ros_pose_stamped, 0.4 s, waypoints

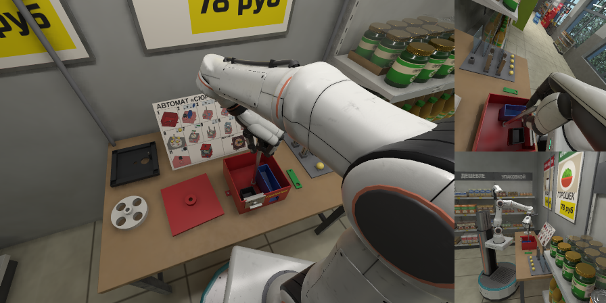R 448 145 232, -1 1 -100, 5 -100 -1, 7, tips 21 46 176, 22 87 178, 9 62 91, -14 59 83, -31 58 75. Base. Camera 16 173 722, 63 12 -77, 19 -98 0
pose: {position: {x: 0.4480, y: 0.1446, z: 0.2324}, orientation: {x: -1.000, y: -0.027, z: 0.003, w: 0.003}}
gripper: {position: 0.0068}
thumb: {thumb_x: 0.0211, thumb_y: 0.0463, thumb_z: 0.1762}
index: {index_x: 0.0224, index_y: 0.0865, index_z: 0.1784}
middle: {middle_x: 0.0092, middle_y: 0.0624, middle_z: 0.0913}
ring: {ring_x: -0.0140, ring_y: 0.0589, ring_z: 0.0828}
little: {little_x: -0.0310, little_y: 0.0577, little_z: 0.0749}
base: {forward: 0.0000, left: 0.0000, turn_left: 0.000}

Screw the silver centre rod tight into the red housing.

pose: {position: {x: 0.4468, y: 0.1433, z: 0.2336}, orientation: {x: -0.963, y: -0.270, z: 0.001, w: -0.002}}
gripper: {position: 0.0002}
thumb: {thumb_x: 0.0212, thumb_y: 0.0495, thumb_z: 0.1771}
index: {index_x: 0.0233, index_y: 0.0760, index_z: 0.1788}
middle: {middle_x: 0.0092, middle_y: 0.0617, middle_z: 0.1055}
ring: {ring_x: -0.0141, ring_y: 0.0574, ring_z: 0.0938}
little: {little_x: -0.0297, little_y: 0.0551, little_z: 0.0845}
base: {forward: 0.0000, left: 0.0001, turn_left: 0.000}
